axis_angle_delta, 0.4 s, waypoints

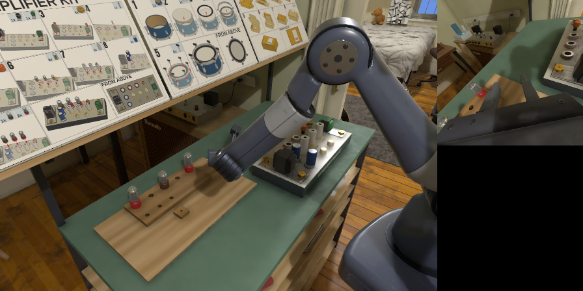R 586 184 140, 75 -48 -46, -54 -84 1, 43. Base. Camera -27 611 647, 71 -46 -54, -56 -83 -2

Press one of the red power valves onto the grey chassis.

position: 12.7 7.9 -1.3; rotation: 0.48 0.76 0.45 8.3
base: 0.0 0.0 0.0
